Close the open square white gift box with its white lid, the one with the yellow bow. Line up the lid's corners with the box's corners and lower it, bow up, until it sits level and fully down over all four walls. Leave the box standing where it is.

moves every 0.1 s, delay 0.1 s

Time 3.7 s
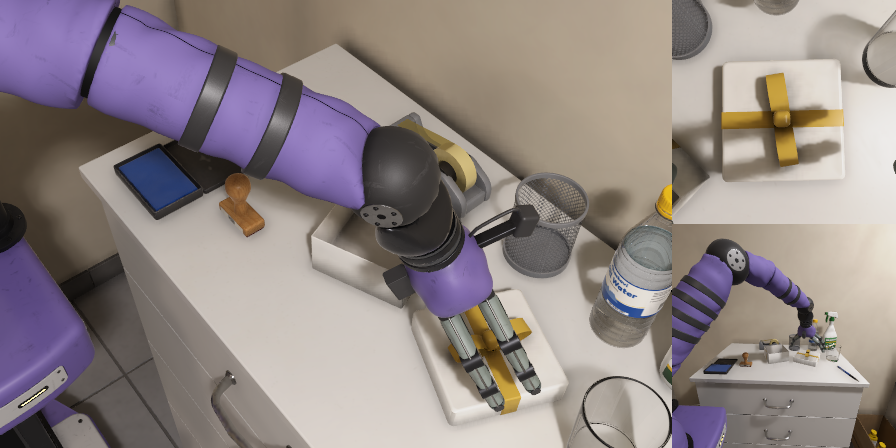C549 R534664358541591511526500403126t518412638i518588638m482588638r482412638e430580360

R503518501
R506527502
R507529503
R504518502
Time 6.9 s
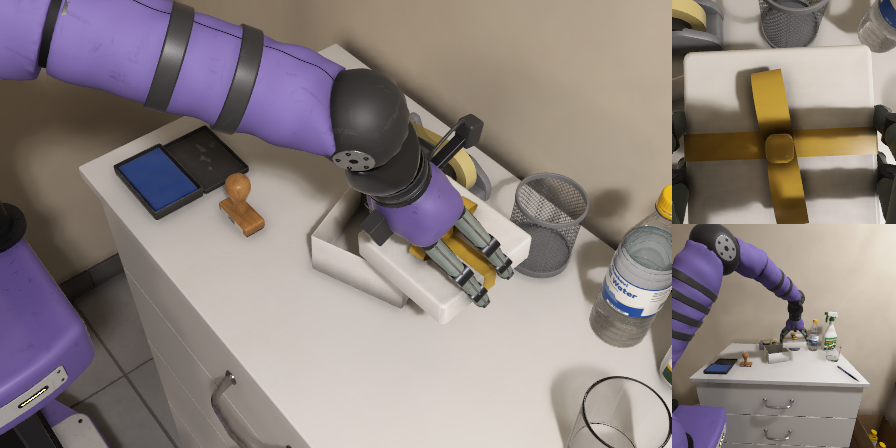C549 R522656379536589529568496427124t518427646i518567648m482569647r482427646e421574358

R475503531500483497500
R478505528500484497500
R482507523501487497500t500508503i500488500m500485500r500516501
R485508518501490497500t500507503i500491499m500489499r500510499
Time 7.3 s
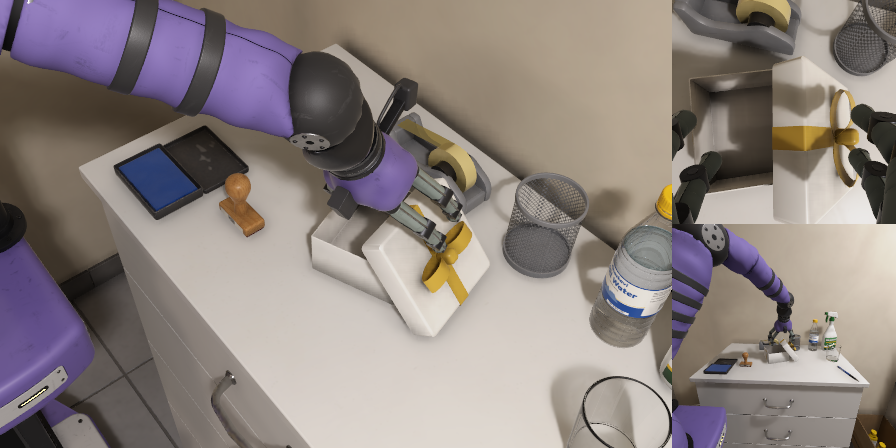C549 R513658391533587537583492445105t518432648i518553650m482555650r482446650e416571358

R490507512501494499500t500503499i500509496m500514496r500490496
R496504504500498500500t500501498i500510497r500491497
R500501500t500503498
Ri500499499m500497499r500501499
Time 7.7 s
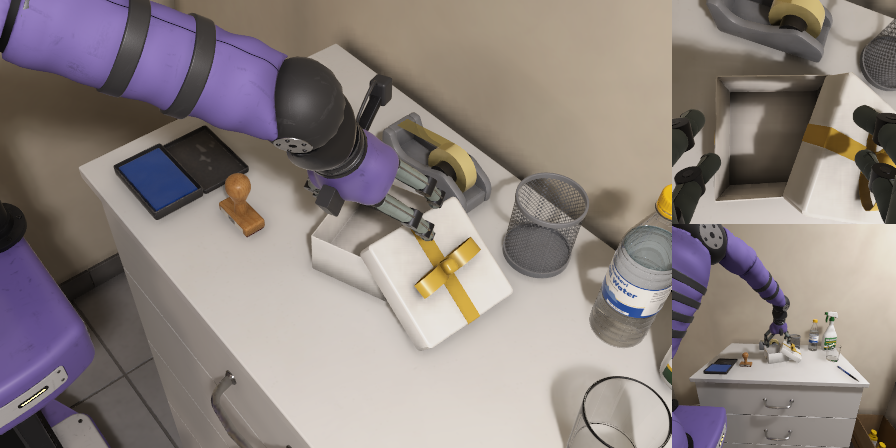C549 R510660394532586539586491449105t518437647i518559647m482567647r482441647e415571358

Rt500501499i500503499m500495499r500497499
R502498498497496500500t500494500i500509500m500501500r500491500
R505496496494491499500t500489500i500515500m500511500r500485500
R509494494491485499500t500487498i500517497m500516497r500483497
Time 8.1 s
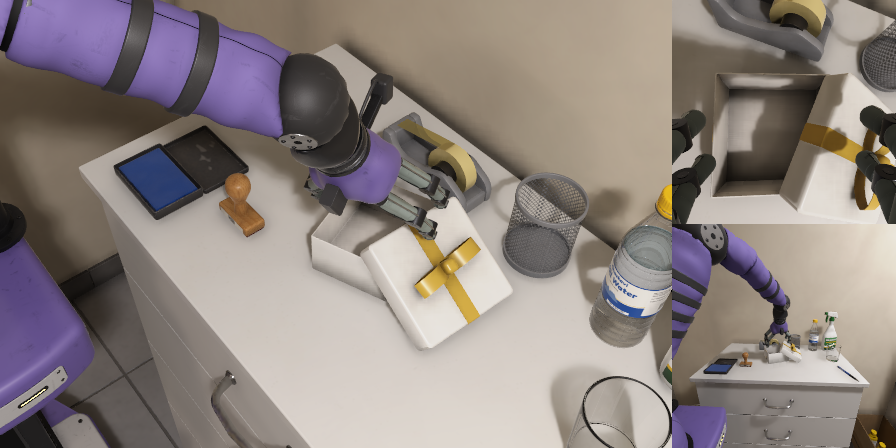C549 R511659394530588538589489455119t518433647i518567647m482568647r482433647e417572358

R512492491488480500500t500485495i500517494m500516494r500483494
R514491489486476501500t500484492i500515492m500515492r500485492
R516491488486473501500t500488493
R517491488486471502500m500506496
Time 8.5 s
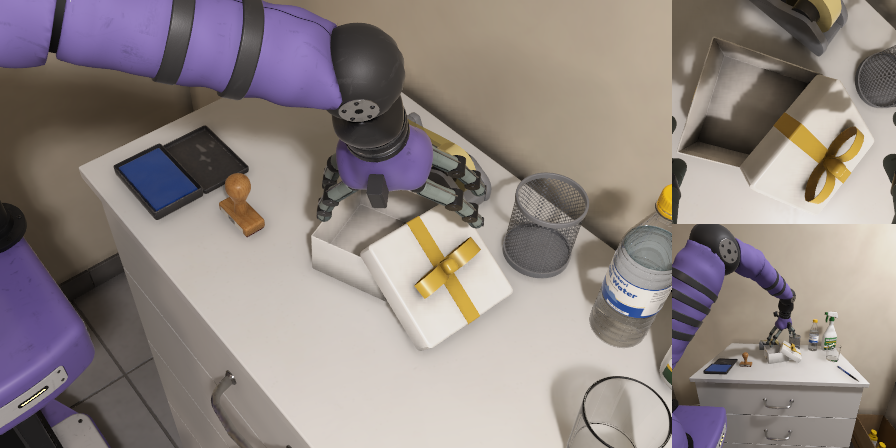C549 R517655389517594528598484492126t518414640i518585640m482585640r482414640e426577358

R518492488487470503500r500498498
R518494488488470504500i500501499
R517496487490471505500
R514500490492474505500
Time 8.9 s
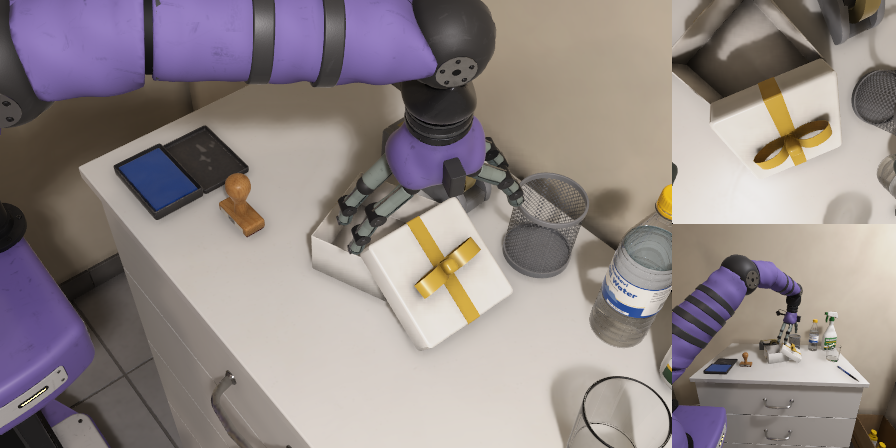C549 R524653383501599515592493539126t518412638i518588638m482588638r482413638e441590360

R511505492493479504500
R507507496496486503500
R503508498498492502500
R500506500
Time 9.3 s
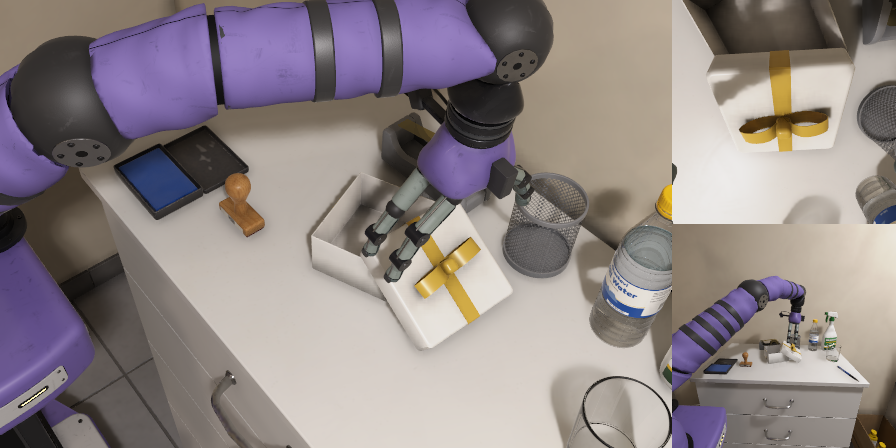C549 R527656380494599508580500560126t518412638i518588638m482588638r482412638e449600363

hold
R500499500
hold
R500500500
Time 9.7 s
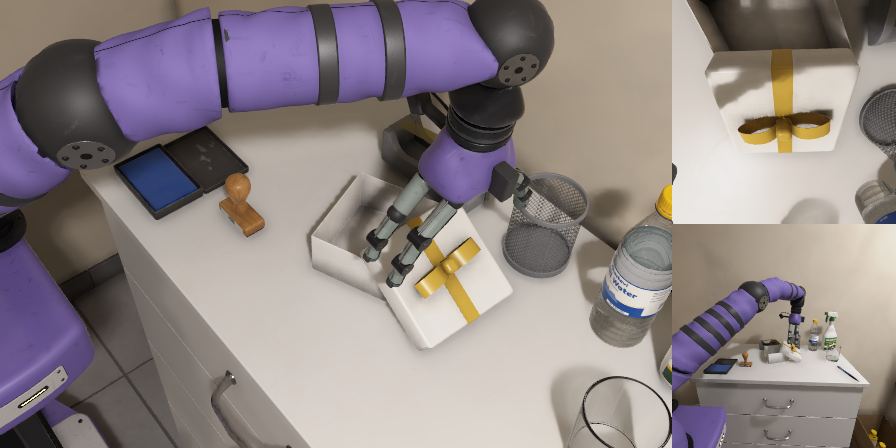C549 R527656380494600508580501560126t518412638i518588638m482588638r482412638e449600363

R499506500
R499514500
R499523501
R499529502
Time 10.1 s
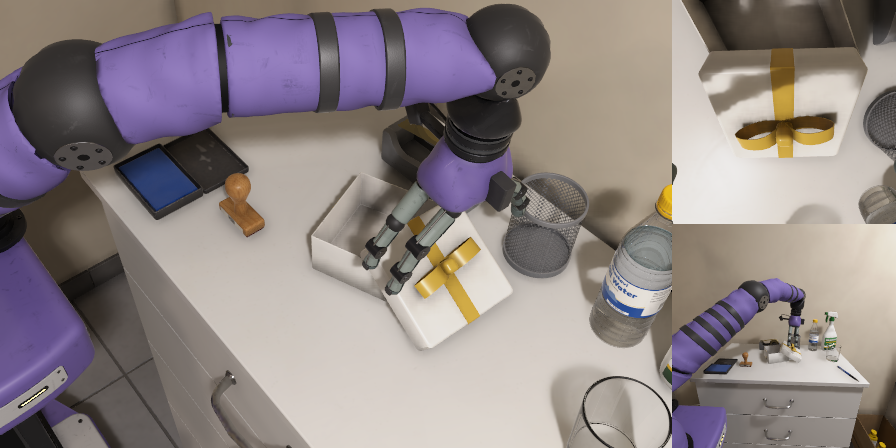C549 R527662380494600508580501560126t518412638i518588638m482588638r482412638e449600362

R499522501499500499500
R500509500
hold
hold
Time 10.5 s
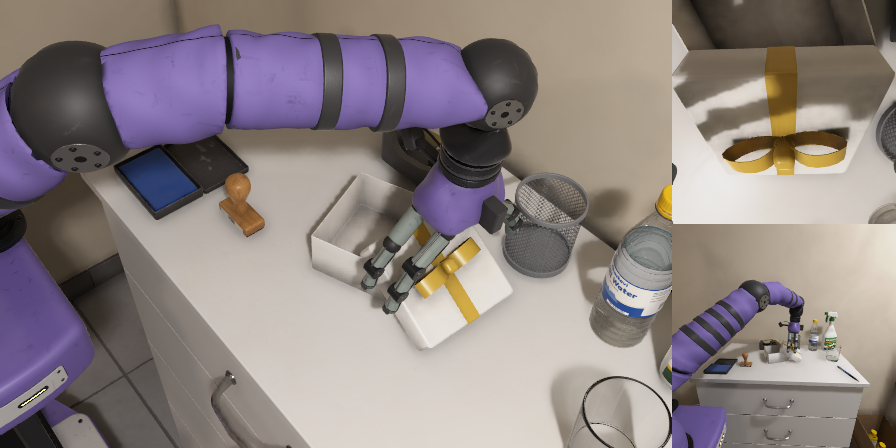C549 R527668381494600507580501560126t518412638i518588638m482588638r482412638e449599362

R499508501t500504503i500497503m500496503r500503503
R499516501t500510506i500491506m500491506r500509506
R499516501t500512508i500488508m500488508r500512508
R500510500t500510506i500486506m500488506r500514506
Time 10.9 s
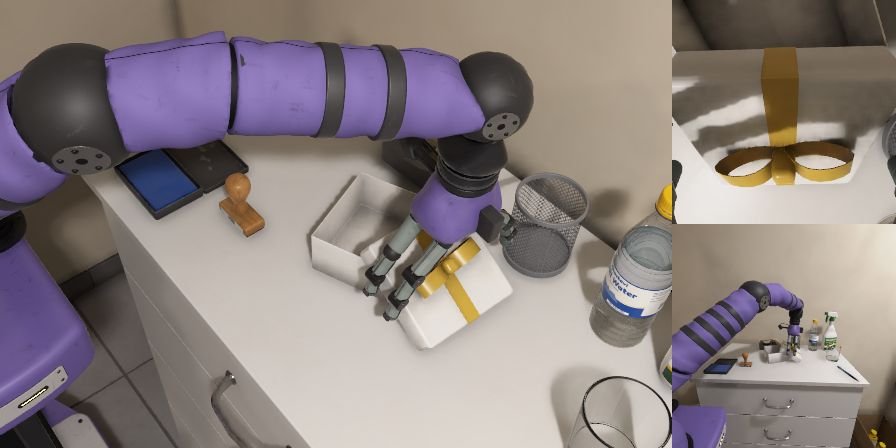C549 R527673381494600507580501560126t518421644i518581643m482581643r482419643e449600362

R499504500t500508503i500487504m500487504r500513504
Rt500496497i500499500m500488501r500512501
Rt500494497i500503500m500492501r500505501
Rt500499500i500491503m500496502r500506502
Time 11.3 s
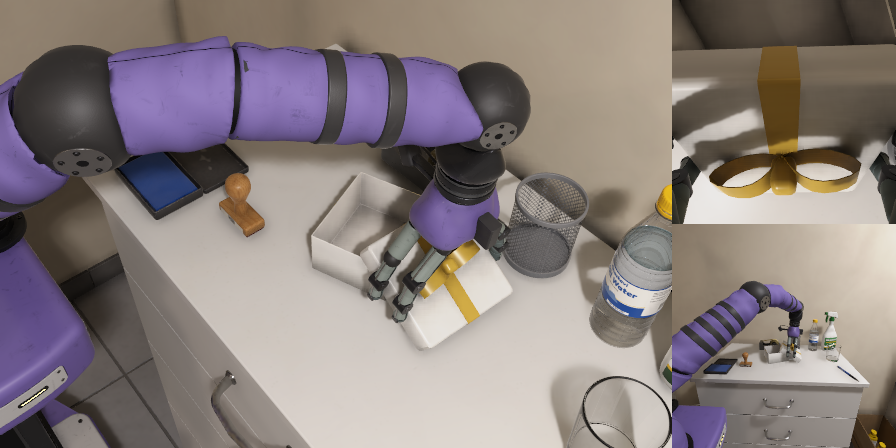C549 R526675381494600507580501560126t518421643i518577645m482570645r482429645e449600361

Rt500507503i500483506m500490505r500512505
Rt500511504i500479505m500485505r500518505
Rt500508503m500484504
R500501500i500485504r500519505
R500500500i500487503r500517504
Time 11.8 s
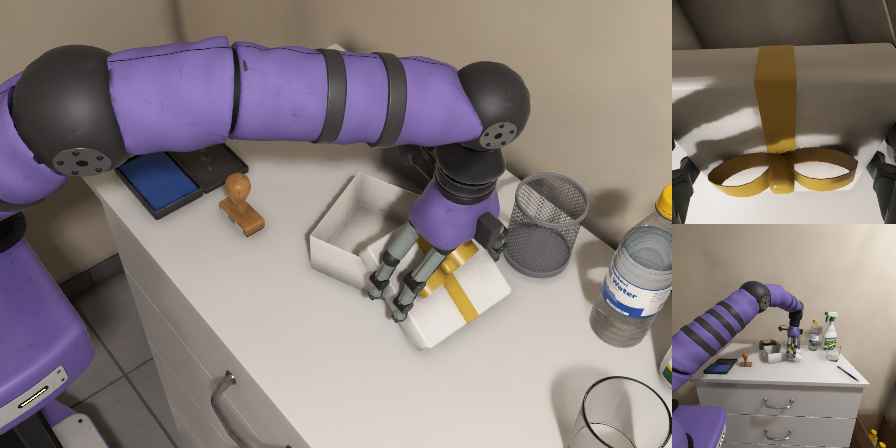C549 R526674381494600507580500560126t518424645i518569647m482568648r482429646e449600361

R499494501i500488503
R498487502499499500500m500487503
R494481506497496496500
R490479511493492491500
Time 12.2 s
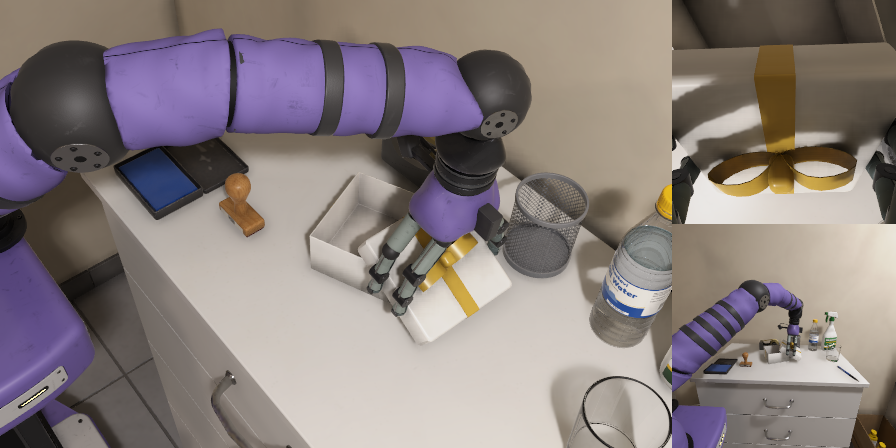C549 R526670382496600505579500562126t518424645i518568647m482568648r482429646e447597362

R484477518487488487500
R480479523483485484500
R476484526482484483500
R476489526481484485500
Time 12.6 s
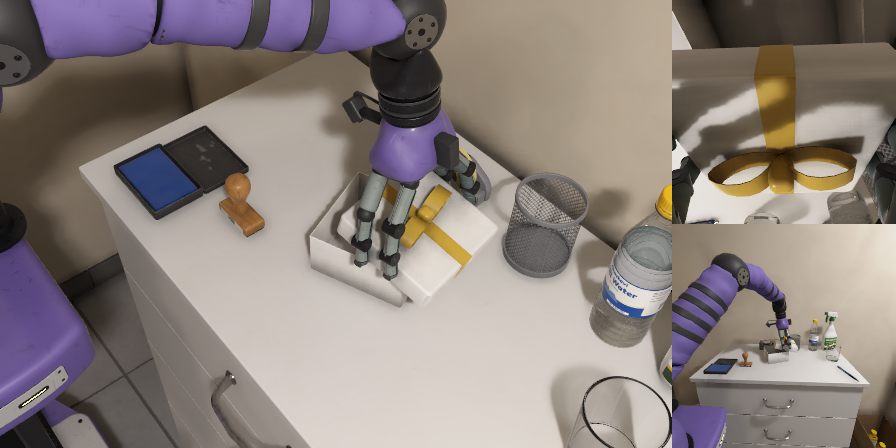C549 R518661391520597484563500577126t518424645i518568647m482568648r482429646e430580371

R480494523483487488500
R484498519486490490500
R488502512491494494500
R492505507495497498500
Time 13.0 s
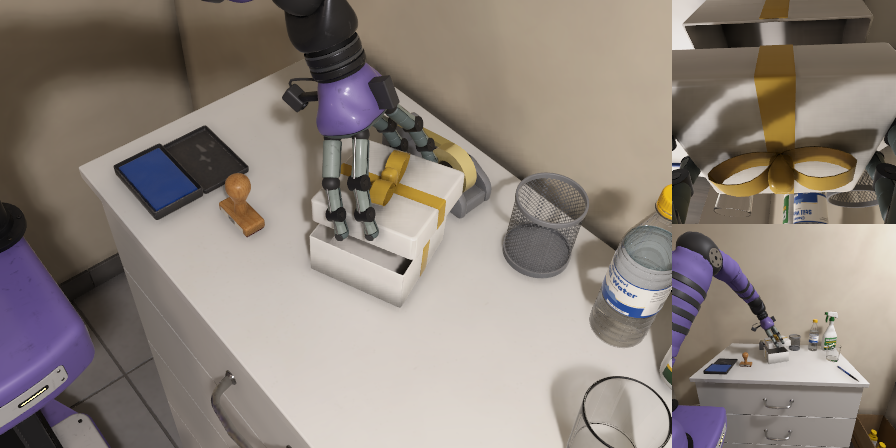C549 R511660399538587469551508586126t518424645i518568647m482568648r482429646e420574379

R497504504
R498501502500500500500
R499500501
hold
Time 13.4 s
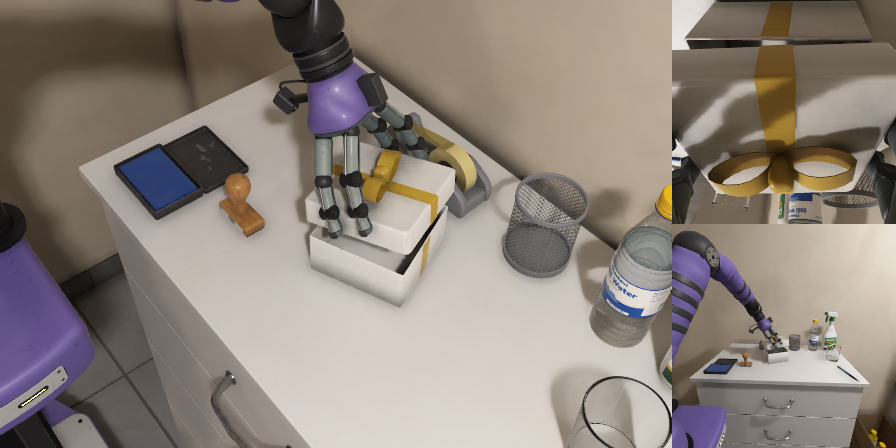C549 R510661400539587468550509586126t518424645i518568647m482568648r482429646e420574380

hold
R499504501r500518504
R498508501501501500500
R498509501
R499507500500500500500
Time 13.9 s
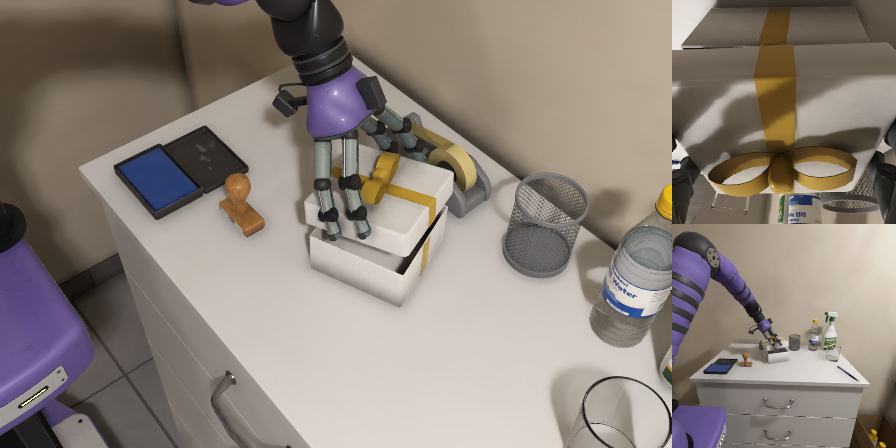C549 R510663400538587468551509586126t518424645i518569647m482568648r482429646e421575381

R501506499
R502505498
R503503497
R504501497
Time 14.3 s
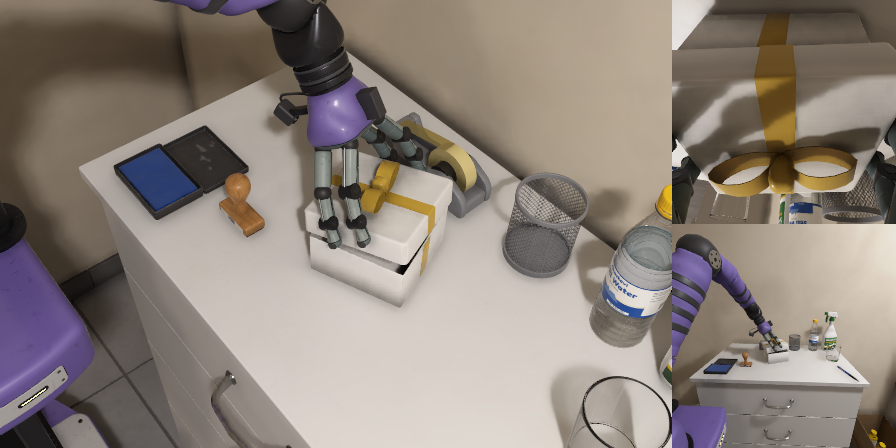C549 R510666400538587468550509586126t518424645i518569647m482568648r482429646e422576381

R502501497
R499501496
R498500496
R498500496501500500500
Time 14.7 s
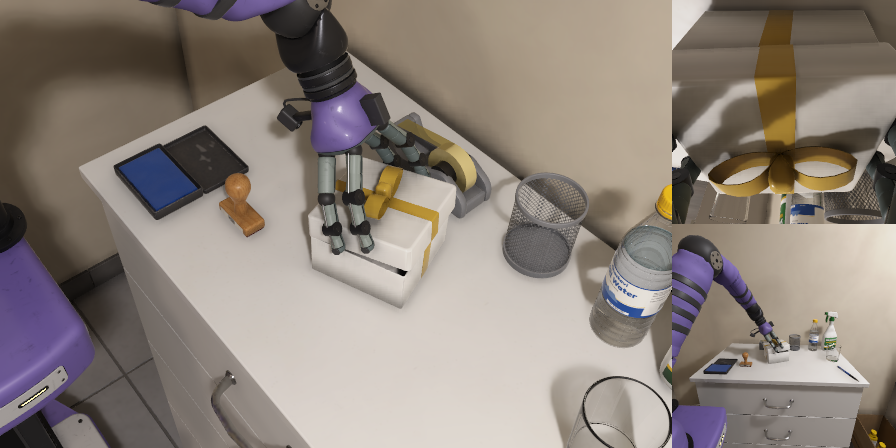C549 R511667398538587468550509586126t518424645i518569647m482568648r482429646e422576380

R500501497502500501500
R501501497503500501500
R501502497505500501500
R500503497506500501500
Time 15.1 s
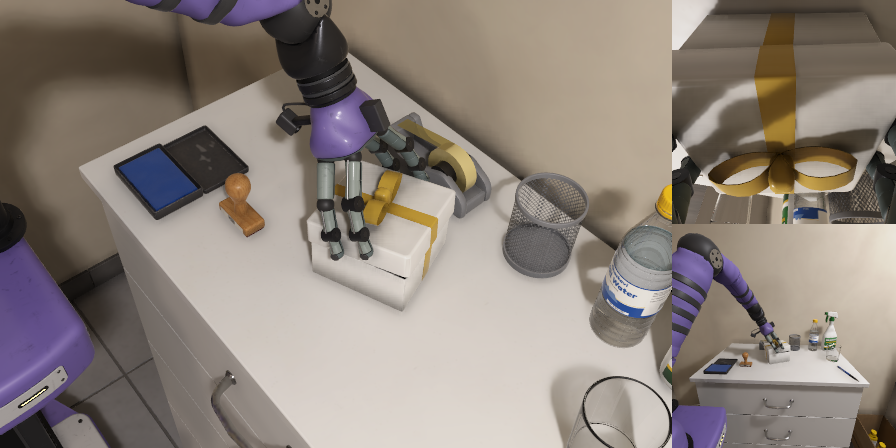C549 R511667397537588472550506586126t518425645i518569647m482568648r482429646e422575378

R500504498506500502500
R500506499505500502500
R500508500504500501500
R499509501
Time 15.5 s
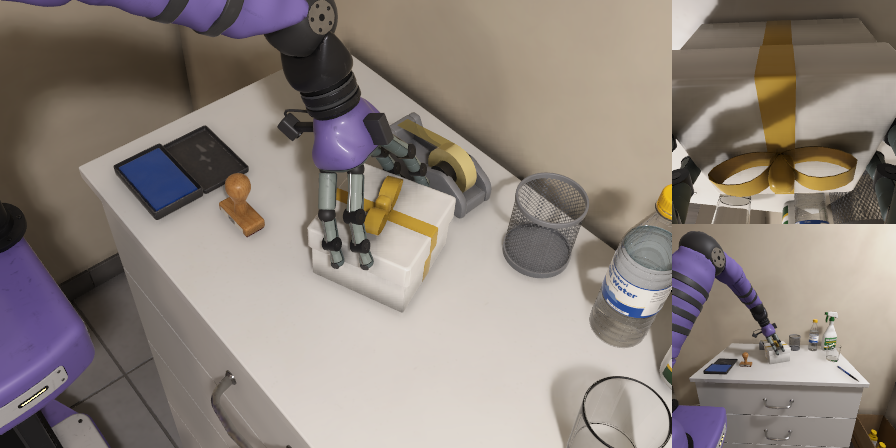C549 R511670396535591479550500586126t518425645i518569647m482568648r482429646e423575375

R499508503
R499507503m500487503r500519505
R499505502
R499504501
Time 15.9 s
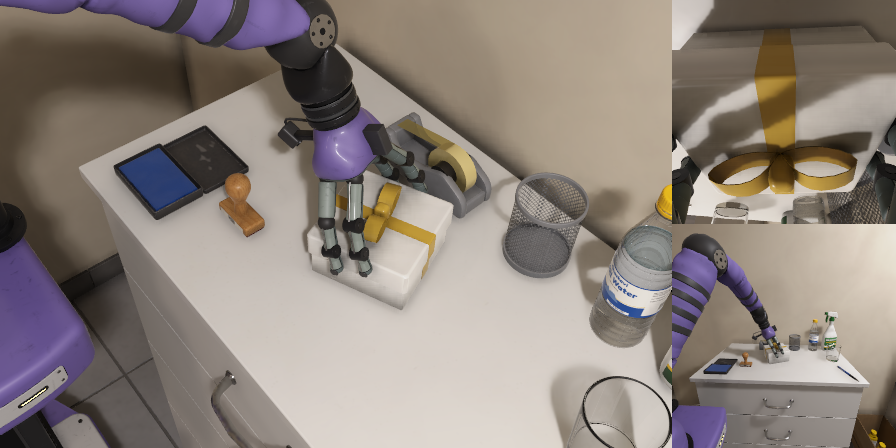C549 R510673397535591480550500586126t518425645i518569647m482568648r482429646e424576376

hold
hold
R500500500
hold
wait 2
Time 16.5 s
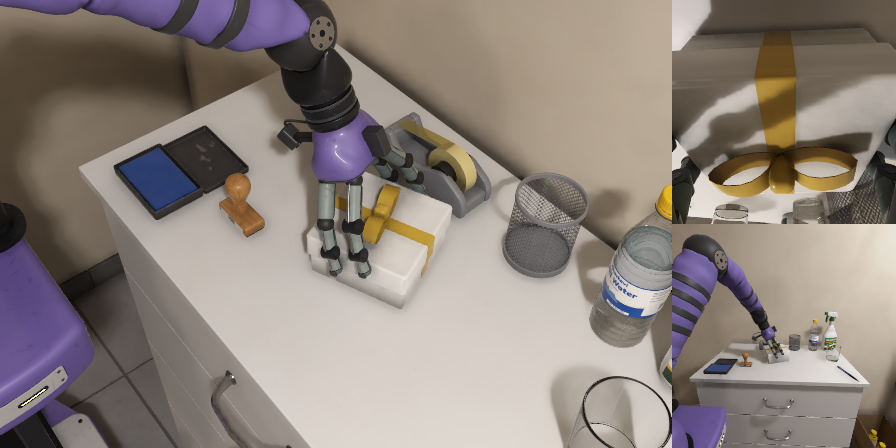C549 R510674397535591480550500586126t518422644i518572646m482570647r482427646e424576376

R500500500
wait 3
Rt501505502m500488503
Rt500502501i500494502m500494502r500509503
R500501500t499500500i500500501m500501500r500499500
Rt500499500i500501500
Rt500499500i500501500m500501500r500499500
Rt500499500i500500501m500501501r500499501
Rt500498500i500501501m500503500r500498500
Rt500494496i500509496m500509496r500492496
Ri500510495m500509495
Ri500509495
Rt500501500i500503498m500504497
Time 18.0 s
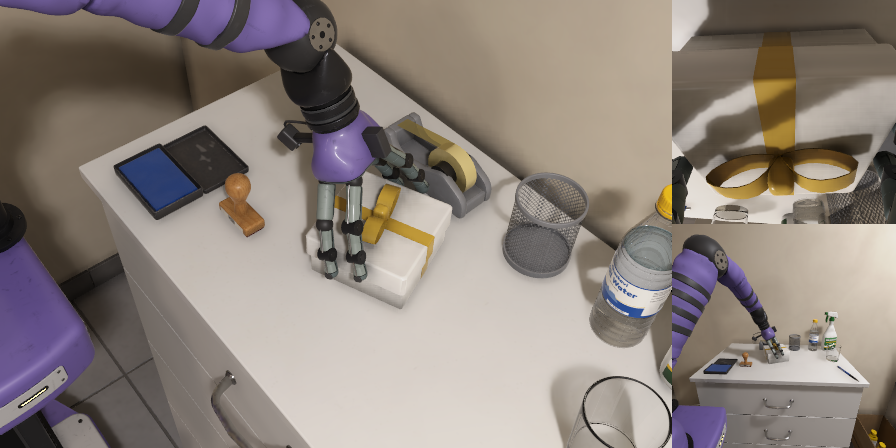C549 R510674397535592480550500586126t518415641i518582643m482579644r482419643e424576376

hold
Rt500502501i500498500
hold
Rt500501501
hold
R500498500
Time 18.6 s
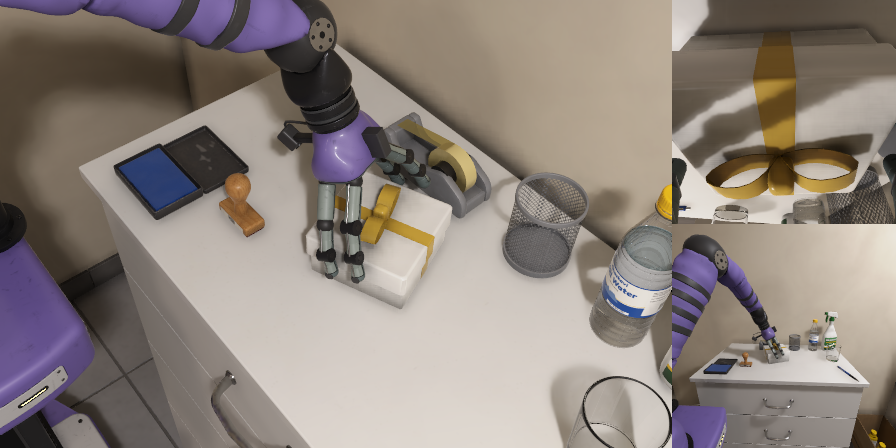C549 R510674397535591480550500586126t518417642i518582641m482582642r482417642e424576376

R499495500
R499490501
R498482502
R496474502
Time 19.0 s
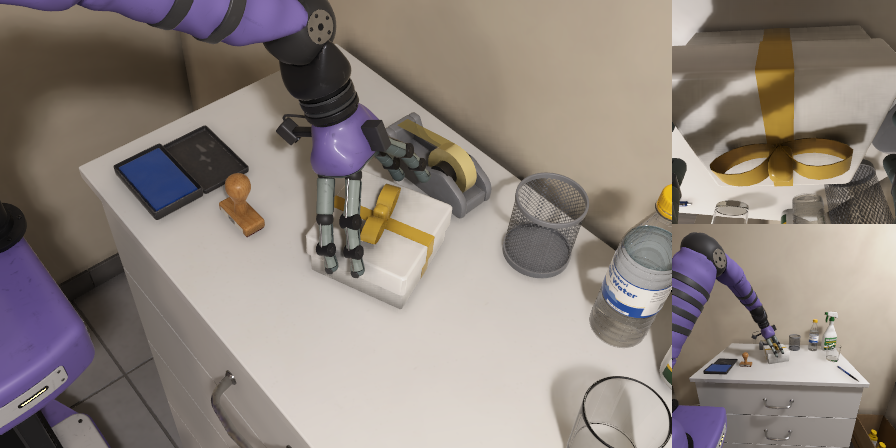C549 R510671398535591480550500586126t518418642i518582641m482582642r482417642e423575376

R493466503
R490458505
R489456507
R488460507
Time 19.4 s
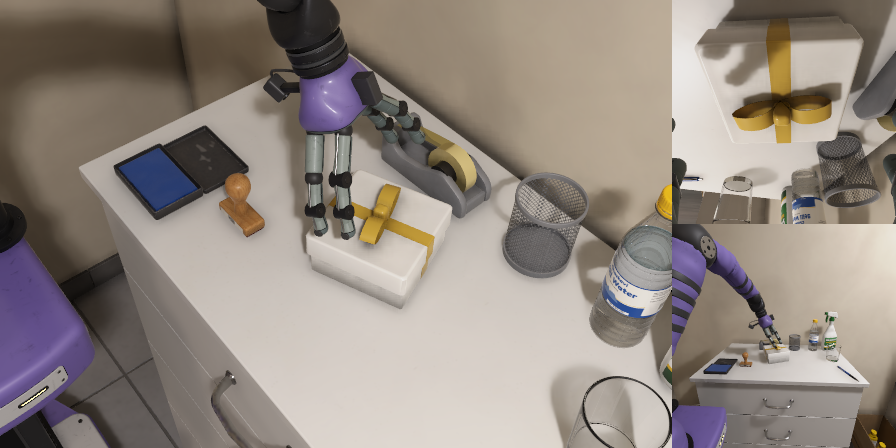C549 R506652400535591480550499586126t518418642i518582641m482582642r482417642e414570374

R490468506
R492476505
R495485504
hold
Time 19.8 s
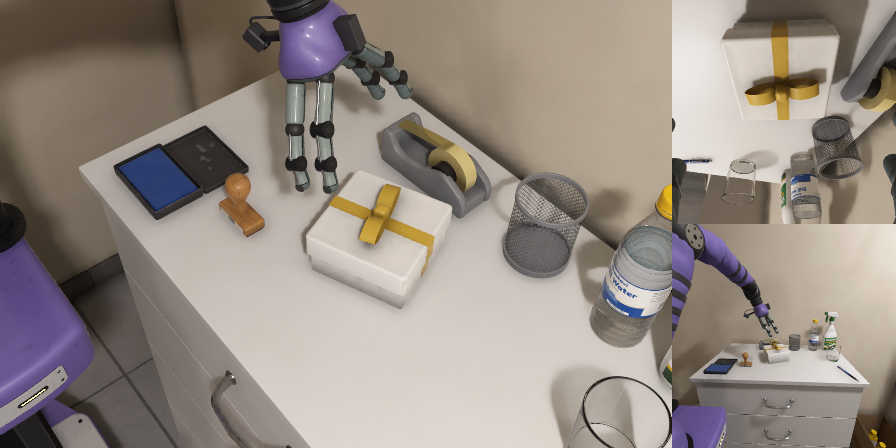C549 R502641402535591480550500586126t518418642i518582641m482582642r482417642e409568374

hold
hold
hold
hold
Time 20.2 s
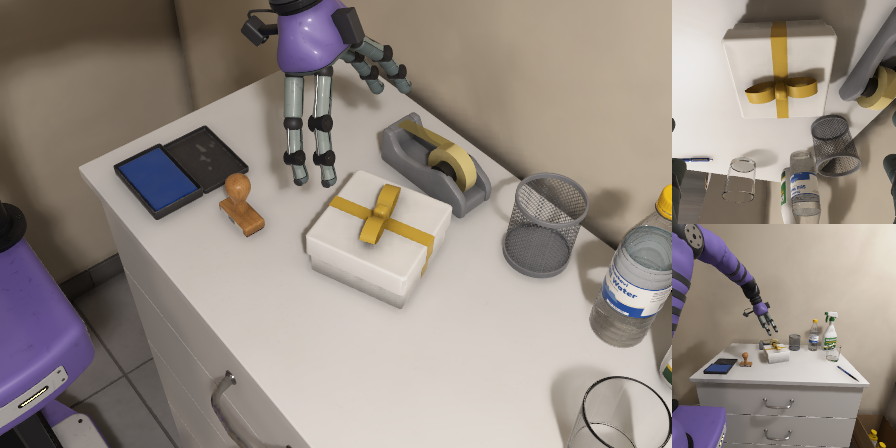C549 R502641402535591480550500586126t518418642i518582641m482582642r482417642e409568374

hold
hold
hold
hold
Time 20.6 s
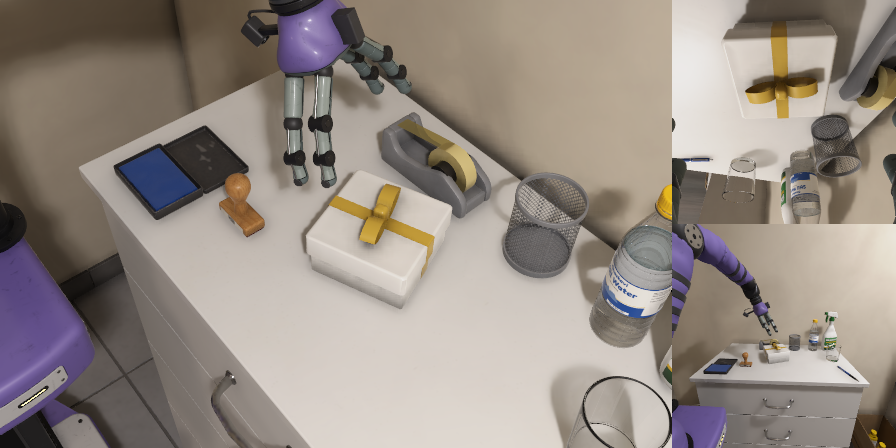C549 R502641402535591480550500586126t518418642i518582641m482582642r482417642e409568374

done
